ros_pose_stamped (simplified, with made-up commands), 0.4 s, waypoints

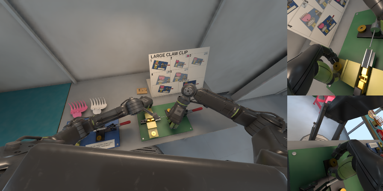R 298 -164 34, -1 0 -100, -90 43 1, 31, tips 15 24 124, 24 70 125, 6 70 125, -10 40 66, -22 39 59. L 374 6 34, 0 0 -100, -90 43 0, 30, tips 14 -24 125, 24 -70 125, 6 -70 125, -10 -40 66, -21 -39 60. Base. Head 5 56. Camera 93 5 612, 55 5 -83, 9 -100 0
right_pose: {position: {x: 0.2976, y: -0.1636, z: 0.0345}, orientation: {x: 0.533, y: -0.846, z: -0.005, w: 0.003}}
right_gripper: {position: 0.0314}
right_thumb: {thumb_x: 0.0147, thumb_y: 0.0236, thumb_z: 0.1244}
right_index: {index_x: 0.0237, index_y: 0.0701, index_z: 0.1249}
right_middle: {middle_x: 0.0059, middle_y: 0.0699, middle_z: 0.1252}
right_ring: {ring_x: -0.0098, ring_y: 0.0400, ring_z: 0.0661}
right_little: {little_x: -0.0215, little_y: 0.0395, little_z: 0.0594}
left_pose: {position: {x: 0.3736, y: 0.0059, z: 0.0342}, orientation: {x: -0.532, y: 0.847, z: 0.001, w: 0.001}}
left_gripper: {position: 0.0303}
left_thumb: {thumb_x: 0.0142, thumb_y: -0.0243, thumb_z: 0.1246}
left_index: {index_x: 0.0237, index_y: -0.0696, index_z: 0.1253}
left_middle: {middle_x: 0.0059, middle_y: -0.0696, middle_z: 0.1254}
left_ring: {ring_x: -0.0096, ring_y: -0.0401, ring_z: 0.0657}
left_little: {little_x: -0.0214, little_y: -0.0390, little_z: 0.0596}
base: {forward: 0.0000, left: 0.0000, turn_left: 0.000}
head: {pan: 0.086, tilt: 0.978}

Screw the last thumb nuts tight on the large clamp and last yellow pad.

right_pose: {position: {x: 0.2978, y: -0.1638, z: 0.0343}, orientation: {x: 0.532, y: -0.847, z: -0.005, w: 0.003}}
right_gripper: {position: 0.0174}
right_thumb: {thumb_x: 0.0148, thumb_y: 0.0305, thumb_z: 0.1245}
right_index: {index_x: 0.0237, index_y: 0.0643, index_z: 0.1255}
right_middle: {middle_x: 0.0059, middle_y: 0.0609, middle_z: 0.1253}
right_ring: {ring_x: -0.0098, ring_y: 0.0401, ring_z: 0.0662}
right_little: {little_x: -0.0210, little_y: 0.0395, little_z: 0.0596}
left_pose: {position: {x: 0.3734, y: 0.0059, z: 0.0337}, orientation: {x: -0.532, y: 0.847, z: 0.001, w: 0.002}}
left_gripper: {position: 0.0185}
left_thumb: {thumb_x: 0.0150, thumb_y: -0.0334, thumb_z: 0.1248}
left_index: {index_x: 0.0239, index_y: -0.0680, index_z: 0.1257}
left_middle: {middle_x: 0.0059, middle_y: -0.0666, middle_z: 0.1247}
left_ring: {ring_x: -0.0096, ring_y: -0.0401, ring_z: 0.0658}
left_little: {little_x: -0.0210, little_y: -0.0391, little_z: 0.0589}
base: {forward: 0.0001, left: 0.0000, turn_left: 0.000}
